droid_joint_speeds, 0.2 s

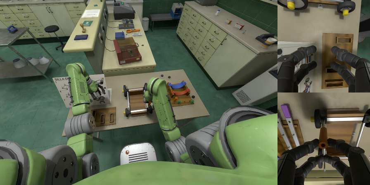R joints -13 -40 73 93 119 143 45, 425 -134 198, 27 -1 -96, 0 100 -1, 11, tips 18 -14 146, 18 13 146, -18 5 143, -18 -5 143. L joints 11 -2 77 33 126 157 107, 514 222 183, -10 -25 -96, -99 0 11, 29, tips 18 22 146, 18 -23 147, -18 -22 146, -18 23 147. Torso joints 783. Base. Head -8 56. Camera 103 -9 790, 55 -8 -83, -14 -99 0

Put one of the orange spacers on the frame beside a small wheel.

[0.01, 0.10, -0.34, 0.12, 0.19, -0.24, 0.18, 1.00, 0.000, 0.000, 0.000, 0.000, 0.000, 0.000, 0.000, 0.000, 0.000, 0.000, 0.000, 0.000, 0.00, 0.00, 0.00, 0.00, 0.00, 0.00, 0.00, 0.77, 0.000, 0.000, 0.000, 0.000, 0.000, 0.000, 0.000, 0.000, 0.000, 0.000, 0.000, 0.000, 0.000, 0.000, 0.000, 0.00, 0.00, 0.00]
